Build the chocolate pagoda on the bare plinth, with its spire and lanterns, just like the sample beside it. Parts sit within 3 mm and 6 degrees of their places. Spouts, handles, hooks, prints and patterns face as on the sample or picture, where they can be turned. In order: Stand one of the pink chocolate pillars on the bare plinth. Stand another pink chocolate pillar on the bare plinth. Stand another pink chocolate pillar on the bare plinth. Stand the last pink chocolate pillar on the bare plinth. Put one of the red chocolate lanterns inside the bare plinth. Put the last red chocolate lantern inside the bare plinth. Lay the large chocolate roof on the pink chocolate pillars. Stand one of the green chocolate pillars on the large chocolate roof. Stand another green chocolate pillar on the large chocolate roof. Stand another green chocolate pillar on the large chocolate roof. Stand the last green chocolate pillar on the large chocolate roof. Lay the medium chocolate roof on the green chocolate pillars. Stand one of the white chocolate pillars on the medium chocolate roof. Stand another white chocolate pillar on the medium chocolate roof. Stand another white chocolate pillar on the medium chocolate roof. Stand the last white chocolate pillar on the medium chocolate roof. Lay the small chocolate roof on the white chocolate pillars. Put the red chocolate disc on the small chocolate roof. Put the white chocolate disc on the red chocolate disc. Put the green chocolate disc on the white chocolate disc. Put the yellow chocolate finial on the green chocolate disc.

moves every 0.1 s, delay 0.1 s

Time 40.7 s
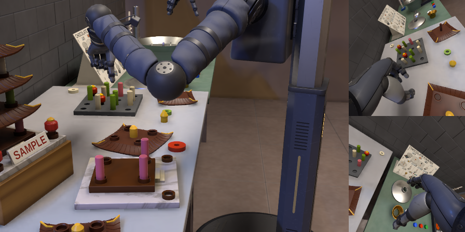C520 R513559724500600500406500533096t515488623i521606624m504606625r487607622l472604602e608533748 L455592590512599502526499403019t515477624i515429626m507457574r490459566l479461560e496575511

L490505554501504499500
L492507553501503499500
L493507553501503499500
L494509553501503499500
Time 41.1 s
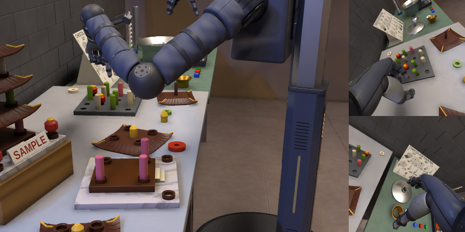C520 R513559724500600500406500533096t515488623i521606624m504606625r487607622l472604602e608533748 L450594613515599502519499402019t515477624i515429626m507457574r490459566l479461560e485580532

L495510553501502499500
L497512553
L499513552
L501514551501499500500
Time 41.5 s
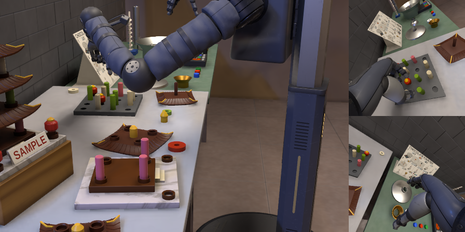C520 R513560724500600500406500533096t515488623i521606624m504606625r487607622l472604602e608533748 L447599639518598502516499401019t515477624i515429626m507457574r490459566l479461560e479581552

L503516551
L505518550
L506519547501499501500
L507518539
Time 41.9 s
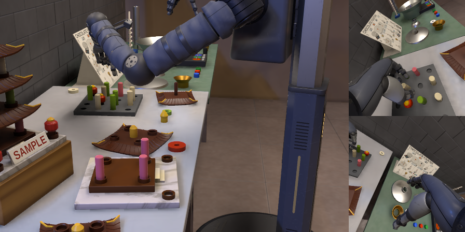C520 R513560724500600500406500533096t515488623i521606624m504606625r487607622l472604602e608533748 L448604658518598502516499401019t515477624i515429626m507457574r490459566l479461560e479581571

L507516530
L505513520500499500500
L504510512
L501505505
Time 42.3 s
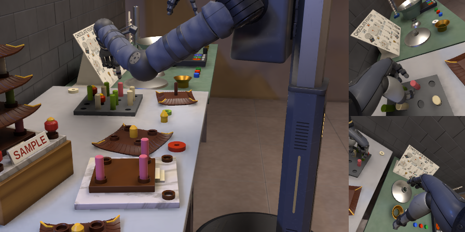C520 R513560724500600500406500533096t515488623i521606624m504606625r487607622l472604602e608533748 L451612675518598502517499401019t515477624i515429626m507457574r490459566l479461560e481582582

hold
L500500500
hold
L500501500
L499505500501500500500
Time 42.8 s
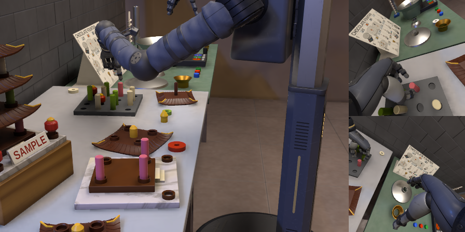C520 R513560724500600500406500533096t515488623i521606624m504606625r487607622l472604602e608533748 L451614676518598503517499402019t515477624i515429626m507457574r490459566l479461560e482582583

L499510499501499500500
L499515499
L499517499
L500515500
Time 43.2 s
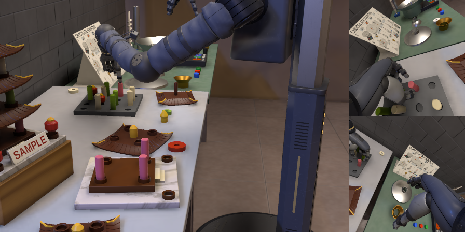C520 R513560724500600500406500533096t515488623i521606624m504606625r487607622l472604602e608533748 L451617676518598504518500402019t515477624i515429626m507457574r490459566l479461560e483583583

L500511500
L500507500
hold
hold
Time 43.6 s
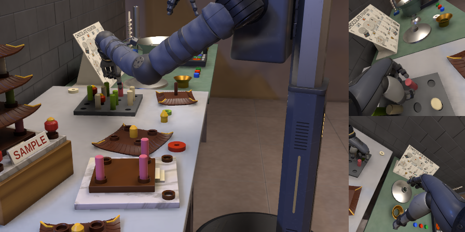C520 R513560724500600500406500533096t515488623i521606624m504606625r487607622l472604602e608533748 L451623676518598504518500402019t515477624i515429626m507457574r490459566l479461560e484585583

hold
Lt500496500i500507499
hold
Li500506500
Lt500497500i500504500
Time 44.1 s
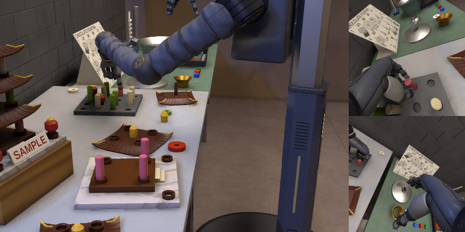C520 R513560724500600500406500533096t515488623i521606624m504606625r487607622l472604602e608533748 L451623676518598504518500402013t515474624i515435625m507457574r490459566l479461560e484585583

Lt500497500i500504500
Lt500497500i501505500
Lt500496500i501505500
Lt500499500i500501500
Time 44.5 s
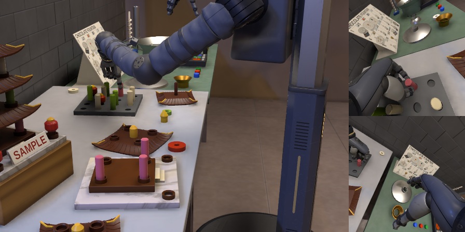C520 R513560724500600500406500533096t515488623i521606624m504606625r487607622l472604602e608533748 L451623676518598504518500402008t515471624i516439626m507456574r490459566l479461560e484585583

Lt500495499i500505498m500500499r500500498l500500499
Lt501494498i501506497m500500497r500500497l501500497
L500497500t500492498i501508498
L500492500m500500497r500500497l501499497
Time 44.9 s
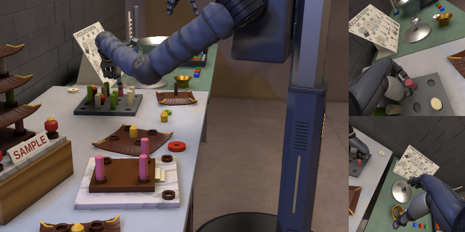C520 R513560724500600500406500533096t515488623i521606624m504606625r487607622l472604602e608533748 L451623676518598504518500402007t515471624i516440625m507456572r490459564l479461558e484585583

L500485500m500500497r500500497l501500497
L500481499t501493499m500500497
L501476494500501500500m500500497r499500497l500500498
L503469485
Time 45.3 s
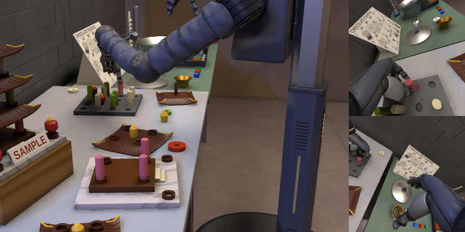C520 R513560724500600500406500533096t515488623i521606624m504606625r487607622l472604602e608533748 L451616676518598504518500402007t515470624i516440626m507456569r491460561l480461555e483584583

L504467474500503500500m500500497r500499498l500499498
L506471462500505500500
L507479453500508499500
L507486448500509499500m500499498r499499499l500499499
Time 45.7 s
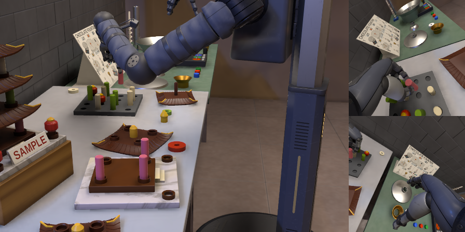C520 R513560724500600500406500533096t515488623i521606624m504606625r487607622l472604602e608533748 L453603663517598503513501401007t515470625i516440626m507456566r491459559l479460553e480582574

L506490447500510500500
L506494447499512500500
L505496447499513499500
L505498446500512499500
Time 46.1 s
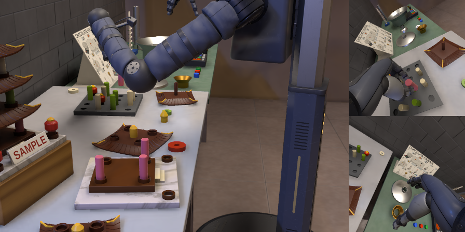C520 R513560724500600500406500533096t515488623i521606624m504606625r487607622l472604602e608533748 L456599641517599500497500400008t515470625i516440626m507455564r490458558l479459552e480583556

L505499446500512499500
L504500446499512499500
L503501446499512499500
L503502446500511499500
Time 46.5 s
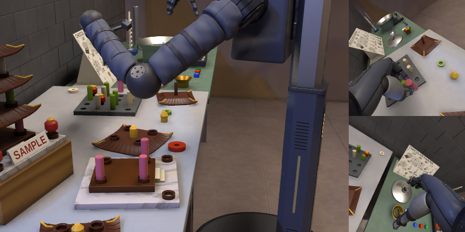C520 R513559724500600500406500533096t515488623i521606624m504606625r487607622l472604602e608533748 L458599618517598497480500402008t515470625i516440626m507455564r490458558l479459552e483582539

L503502446500510499500
L502502446500509500500
L502502446499508500500
L502503446499507499500
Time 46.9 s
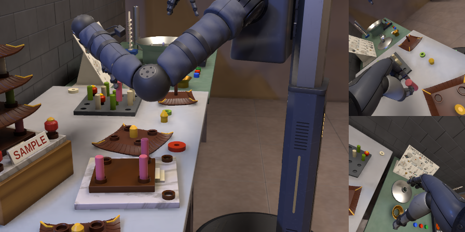C520 R513560724500600500406500533096t515488623i521606624m504606625r487607622l472604602e608533748 L459600595516598495466501406008t515470625i516440626m507455564r490458558l479459552e489579523

L501503447500506499500
L501503447500505500500
L501503446499504500500
L500503446
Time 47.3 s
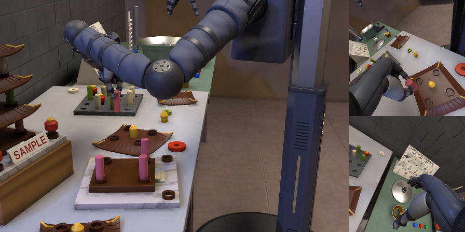C520 R513560724500600500406500533096t515488623i521606624m504606625r487607622l472604602e608533748 L460601575516598494459501409008t515470625i516440626m507455564r490458558l479459552e497573509

L500504447500502500500
L499504447
L499504446
L499504446
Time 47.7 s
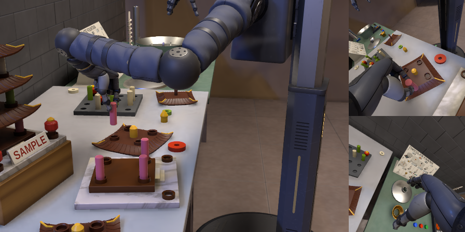C520 R513560724500600500406500533096t515488623i521606624m504606625r487607622l472604602e608533748 L460602549516599493457501410008t515470625i516440626m507455564r490458558l479459552e506563497

L498505448
L497506449499500499500
L498508454499499499500
L498509462499499500500e504487495
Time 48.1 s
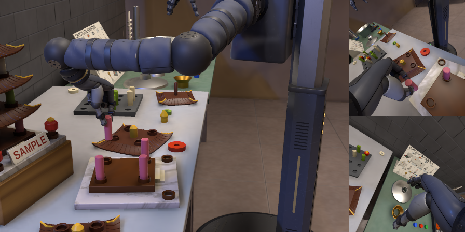C520 R513559724500600500406500533096t515488623i521606624m504606625r487607622l472604602e608533748 L459604529516598493457501410008t515470625i516440626m507455564r490458558l479459552e511554491

L498509472
L498509483
L500508492
hold
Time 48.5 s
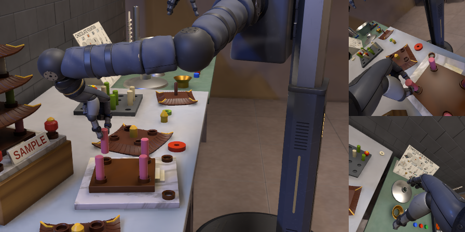C520 R513559724500600500406500533096t515488623i521606624m504606625r487607622l472604602e608533748 L458609516517598493458501409008t515470625i516440626m507455564r490458558l479459552e512551490

hold
hold
hold
L499502501499500500500
L499504502
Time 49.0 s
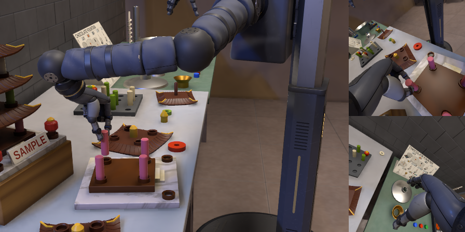C520 R513559724500600500406500533096t515488623i521606624m504606625r487607622l472604602e608533748 L458609516516598492458500409008t515470625i516440626m507455564r490458558l479459552e513552490

L499506502
L500508501
L500509500t502492498r500499499
L500509500
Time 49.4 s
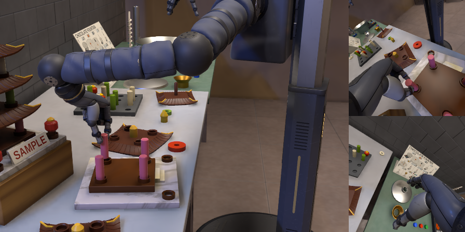C520 R513559724500600500406500533096t515488623i521606624m504606625r487607622l472604602e608533748 L458612516517598492458500409007t515470625i516440626m507455564r490458558l479459552e512554490

L500508500
L500506500
hold
hold
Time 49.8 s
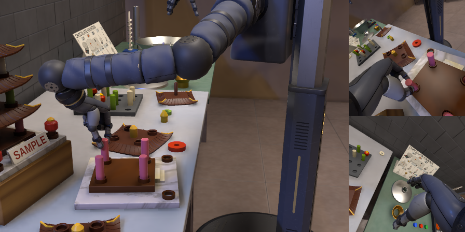C520 R513559724500600500406500533096t515488623i521606624m504606625r487607622l472604602e608533748 L458615516517598492458500409007t516470624i516440626m507455564r490457557l479459552e512556491

hold
L500501500t500496499i500503499
Lt500501500i500501500
Lt500502500i500498500
L500499500t500503500i500497500
L500494500t500503500i499496500
L500488500t500507500i499491500m500500502r500500502l500500502
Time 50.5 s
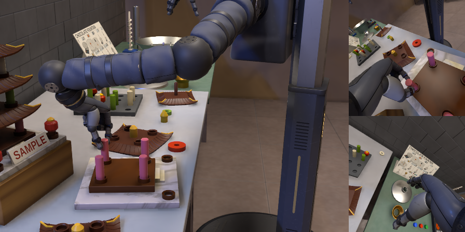C520 R513560724500600500406500533096t515488623i521606624m504606625r487607622l472604602e608533748 L458615516517598492458500409011t516473625i516438626m507455564r490457557l479459552e512556491

L501483502t500509500i500488500m500501505r500502504l500501502
L501480507t499507500m500500504r500500504l500502505
L501480521m499501506r500502506l500500503
L501483536t499501500m499501505l500500503
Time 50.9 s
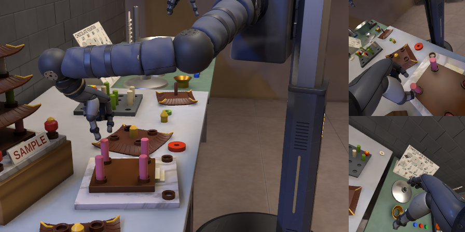C520 R513559724500600500406500533096t515488623i521606624m504606625r487607622l472604602e608533748 L458608518516598492458499409025t516481625i515426626m507456568r490458561l478461556e512552490

L501487548m500501505
L501491554500501500500m500500502r500500502l500500502
L500494556500499500500m500500501
L499495556500496501500l501500501
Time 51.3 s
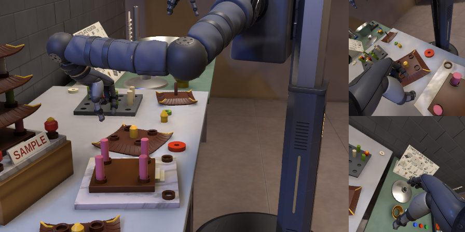C520 R513559724500600500406500533096t515488623i521606624m504606625r487607622l472604602e608533748 L459603539516598491457499410026t515482625i515425626m506457574r490460566l478460558e509557493

L499497555501494502500
L498498555501492502500
L498499555501490502500l500501501
L497500555501489503500
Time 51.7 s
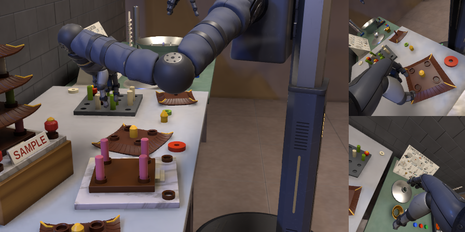C520 R513559724500600500406500533096t515488623i521606624m504606625r487607622l472604602e608533748 L458602563515599492466498406026t515482625i515425626m506457574r490460566l479460559e503567501

L495501555501488503500
L495501555501487503500
L494501555501486503500
L493502555501485503500
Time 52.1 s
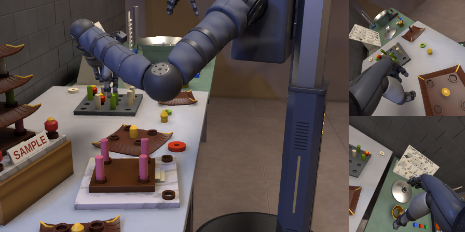C520 R513559724500600500406500533096t515488623i521606624m504606625r487607622l472604602e608533748 L455602587512599495483497401026t515482625i515425626m506457574r490460566l478461560e496575511

L492504555501484504500
L491505554500484504500
L490505553500484503500
L488505553501484503500
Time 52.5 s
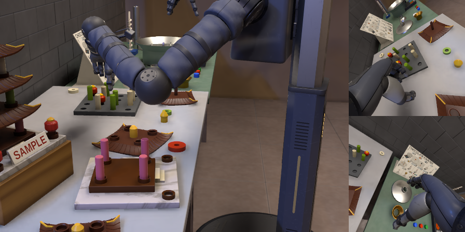C520 R513559724500600500406500533096t515488623i521606624m504606625r487607622l472604602e608533748 L451603610508600498506497400026t515482625i515425626m506457574r490460566l478461560e490582525

L487507553501485503500
L485509552500486503500
L482510550500487503500
L481511547500488503500
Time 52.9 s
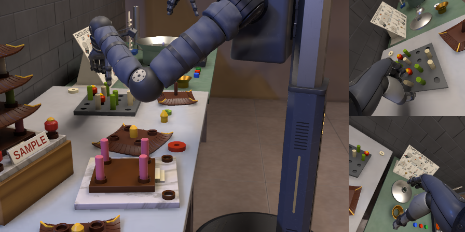C520 R513559724500600500406500533096t515488623i521606624m504606625r487607622l472604602e608533748 L445606633505600500528498404026t515482625i515425626m506457574r490460566l478461560e485586543

L482513539500491503500
L483514530500493502500
L487514518
L492512508500498501500
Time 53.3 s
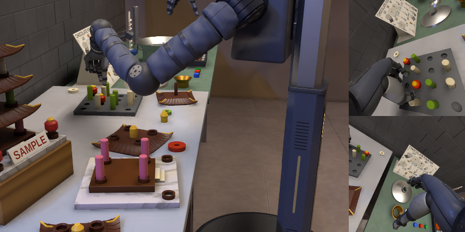C520 R513560724500600500406500533096t515488623i521606624m504606625r487607622l472604602e608533748 L438611649503600500539499408026t515482625i515425626m506457574r490460566l478461560e482586559

L496508502
hold
hold
hold
L499505500501499500500
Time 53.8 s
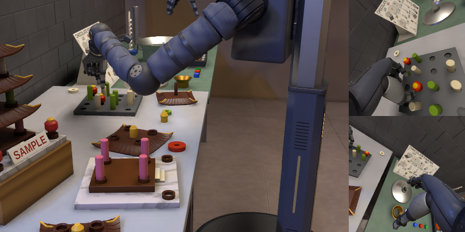C520 R513559724500600500406500533096t515488623i521606624m504606625r487607622l472604602e608533748 L436614650502600500540499408026t515482625i515425626m506457574r490460566l478461560e482587562

L499511500
L499518500
L499521500
L500522500
